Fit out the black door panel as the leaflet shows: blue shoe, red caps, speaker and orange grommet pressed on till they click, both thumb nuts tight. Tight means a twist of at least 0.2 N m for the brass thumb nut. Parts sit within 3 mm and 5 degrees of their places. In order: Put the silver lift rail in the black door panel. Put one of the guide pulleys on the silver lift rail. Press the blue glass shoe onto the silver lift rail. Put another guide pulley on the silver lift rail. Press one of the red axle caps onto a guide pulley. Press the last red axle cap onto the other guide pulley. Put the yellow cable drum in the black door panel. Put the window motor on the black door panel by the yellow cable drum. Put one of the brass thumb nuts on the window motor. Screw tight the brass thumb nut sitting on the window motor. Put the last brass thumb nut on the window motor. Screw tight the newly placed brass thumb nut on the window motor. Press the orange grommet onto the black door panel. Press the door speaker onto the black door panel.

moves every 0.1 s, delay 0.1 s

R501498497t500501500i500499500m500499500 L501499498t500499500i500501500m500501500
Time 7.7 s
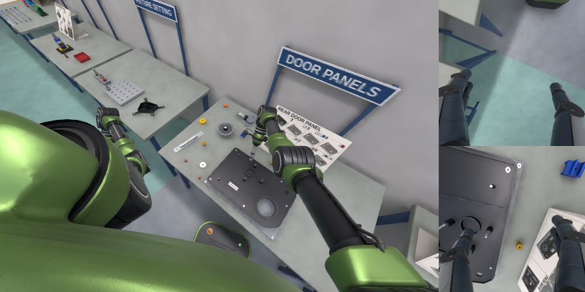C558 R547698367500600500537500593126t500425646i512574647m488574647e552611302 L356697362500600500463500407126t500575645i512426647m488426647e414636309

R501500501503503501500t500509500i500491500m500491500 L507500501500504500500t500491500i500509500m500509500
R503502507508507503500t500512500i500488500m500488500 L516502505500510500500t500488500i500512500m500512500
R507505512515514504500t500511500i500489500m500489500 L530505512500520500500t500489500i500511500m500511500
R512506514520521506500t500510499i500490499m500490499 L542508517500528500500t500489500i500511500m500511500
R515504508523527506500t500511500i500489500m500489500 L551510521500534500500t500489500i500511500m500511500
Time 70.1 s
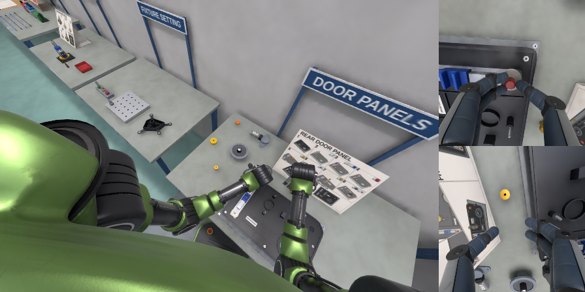C558 R589699320500600500428500431043t500469645i512530647m488530646e552656225 L547711321495600498567505574014t500516645i512485647m488484647e461655269

L499489499
L499488499501500498500
L499490498501501496500
L498494498501501496500
L499496499501501496500
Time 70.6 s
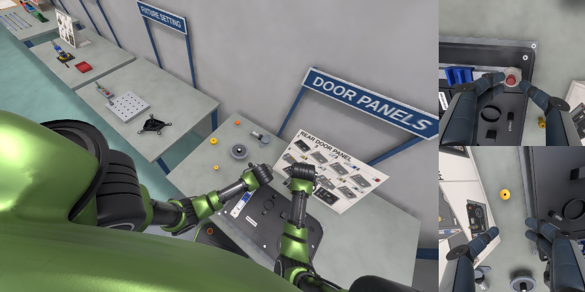C558 R589699320500600500428500431043t500469645i512530647m488530646e552656225 L547708320498600499567502574023t500521645i512481647m488481647e460656268

L499498499501500498500
hold
hold
hold
hold
Lt500495500i500505500m500505500
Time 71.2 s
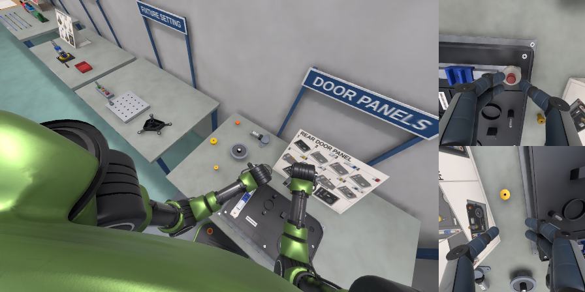C558 R589699320500600500428500431043t500469645i512530647m488530646e552656225 L547707320499600500567500574023t500521645i512481647m488481647e459656268

L499500499
L499501499t500495500i500505500m500505500
L499502500t500495500i500505500m500506500
Lt500495500i500505500m500505500
L499501500t500495500i500505500m500506500
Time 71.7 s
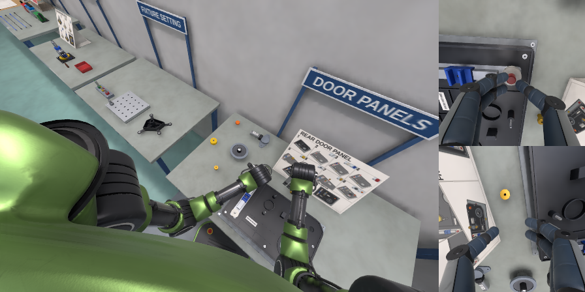C558 R589699320500600500428500431043t500469645i512530647m488530646e552656225 L547708320499600500567501574008t500513645i512488647m488488647e459656268

L499501499t500495500i500505500m500506500
L499502499t500495500i500505500m500506500
L499505499t500495500i500505500m500505500
L499507499t500496498i500504498m500504498
L499510499t500495498i500504498m500505498
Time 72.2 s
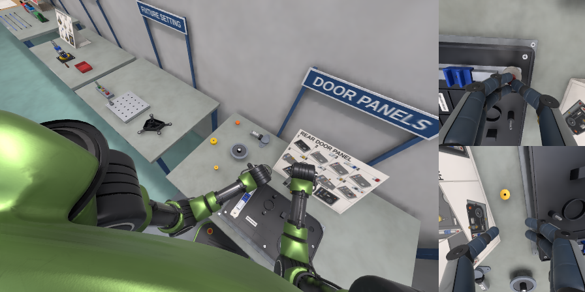C558 R589699320500600500428500431043t500469645i512530647m488530646e552656226 L547709321499600500567500574000t500507646i512493647m488494647e459656268

L498514499
L498516499
L498519498
hold
hold
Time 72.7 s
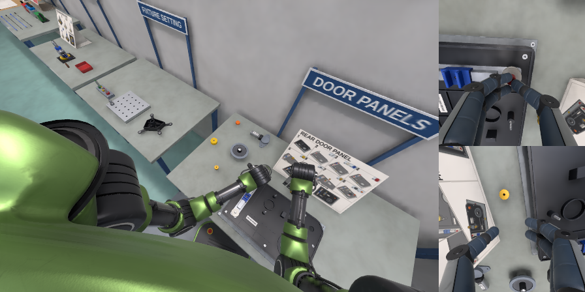C558 R590699320500600501428501431043t500469645i512530647m488530646e553656227 L548709322501600501567499574000t500507645i512492646m488493646e460656269

hold
L498512499t500496498
L498506499t500500499i500501499m500501499
L499500500t500507500i500494500m500493500
L499496500t500512501i500489501m500488501
L500494500t500513501i500488501m500487501
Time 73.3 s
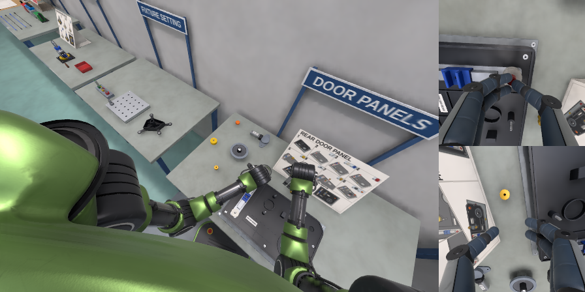C558 R589699320500600500428500431043t500469645i512530647m488530646e552656225 L547709320499600500567501574012t500515645i512486646m488486646e458656268

L500492499t500509501
L499494498t500504500
Lt500501500i500499500m500499500
hold
hold
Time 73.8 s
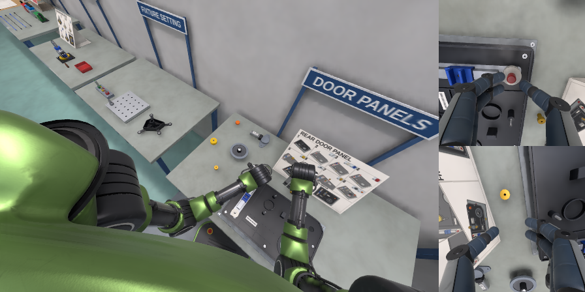C558 R589699320500600500428500431043t500469645i512530647m488530646e552656226 L547707320499600500567500574024t500521645i512480646m488480646e459656268

hold
L499489500
L497479498m500499500
L485475492
L470480484
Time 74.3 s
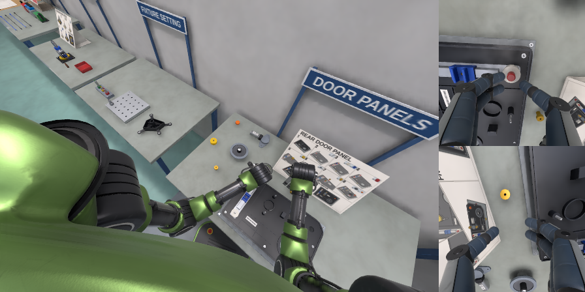C558 R589699320500600500428500431043t500469645i512530647m488530646e552656225 L546702320499600500567500574024t500521645i512480646m488480646e458656267

L453493476500499500500
L441505470
L434514467500498500500
L431518466
L431519465500498500500
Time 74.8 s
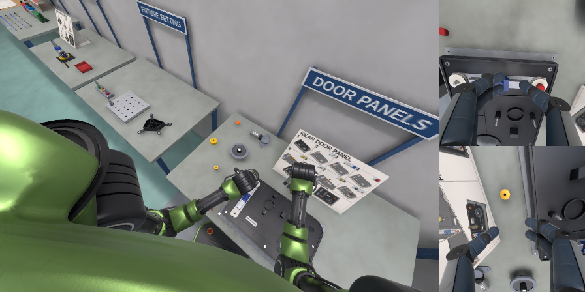C558 R589699320500600500428500431043t500469645i512530647m488530646e552656225 L522704308500600500566500575024t500521645i512480646m488480646e437655256

L431519465
L432519465
L432518465500499500500
L435518467
L441517470500498500500
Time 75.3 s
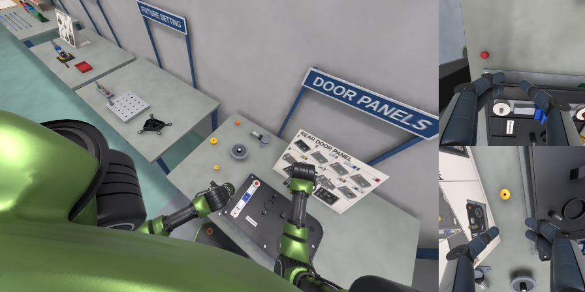C558 R589699320500600500428500431043t500469645i512530647m488530646e552656226 L495712294500600500565500576024t500521645i512480646m488480646e410646243

L458518478
L474518486
L489514494
L496510497
hold
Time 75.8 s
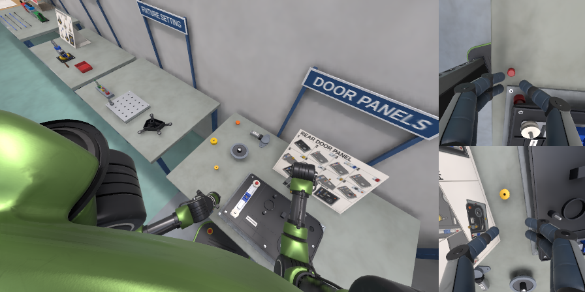C558 R589699320500600500428500431043t500469645i512530647m488530646e552656226 L486718290500600500564500577024t500521645i512480646m488480646e401640238

hold
hold
hold
hold
L499507500
L499515501
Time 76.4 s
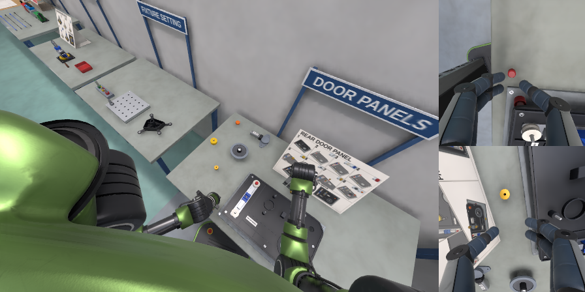C558 R589699320500600500428500431043t500469645i512530647m488530646e553656226 L486718290500600500564500577024t500521645i512480646m488480646e401640239

L499521502
L500522501
L500521500
L500518499
L499512499
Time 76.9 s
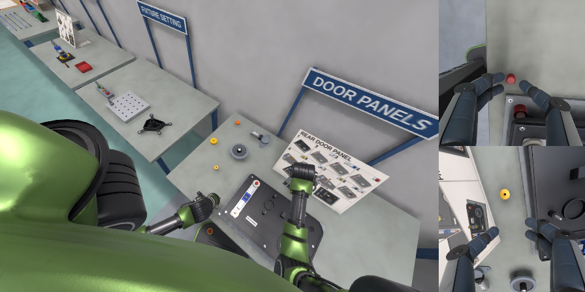C558 R589699320500600500428500431043t500469645i512530647m488530646e552656226 L486727290500600500564500577024t500521645i512480646m488480646e403641239

hold
hold
hold
Lt500496500i500504500m500504500
hold
Lt500496500i500504500m500505500
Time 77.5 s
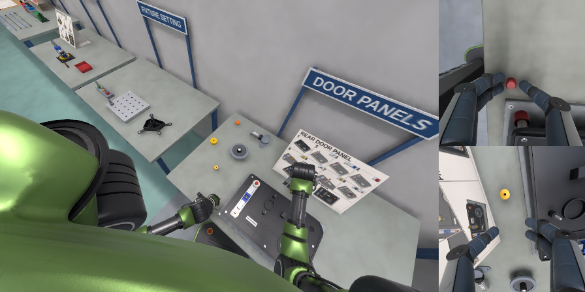C558 R589699320500600500428500431043t500469645i512530647m488530646e552656226 L486728290500600500564500577019t500518645i512483646m488482646e404641239

Lt500496500i500504500m500505500
Lt500496500i500504500m500505500
Lt500496500i500504500m500505500
Lt500495500i500505500m500505500
Lt500501500i500502500m500500499
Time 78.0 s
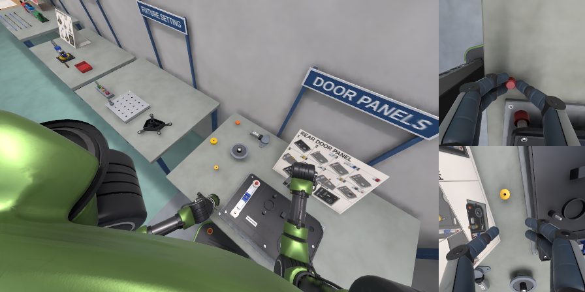C558 R589699320500600500428500431043t500469645i512530647m488530646e552656226 L486728290500600500564500577010t500514646i512487647m488487647e403641239

Lt500497499i500502499m500503499
Lt500493497i500504498m500505498
L500499500t500490496i500506497m500508497
L501489500
L503477499500501500500i500507497m500508497
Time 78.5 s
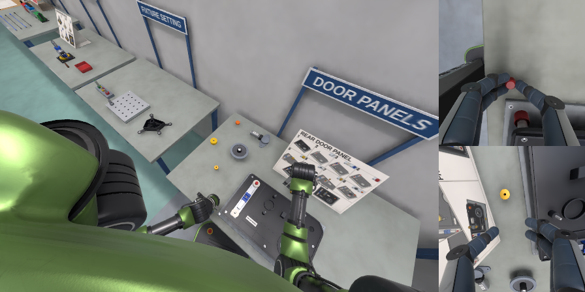C558 R589699320500600500428500431043t500469645i512530647m488530646e552656226 L486728290500600500564500577008t500513645i512488646m488488646e403641238

L512464496500504500500
L524457492500507500500
L542456488500512500500
L557459484500516500500
L566464482500518501500
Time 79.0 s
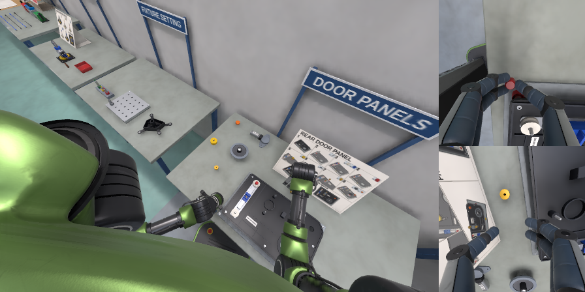C558 R590699320500600500428500431043t500469645i512530647m488530646e553656226 L494714288500600501570499571007t500513645i512488646m488489646e404644247

L564469481500518501500
L549481485500514500500
L530494490
L514503494499504500500
L506505497499502500500
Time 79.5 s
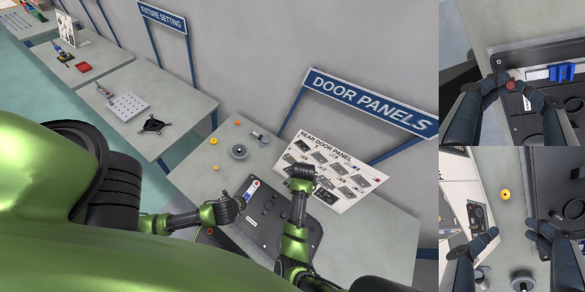C558 R589699320500600500428500431043t500469645i512530647m488530646e552656226 L515705282500600501583500556007t500513645i512488646m488489646e415650257

L502504498
hold
hold
hold
L500500499
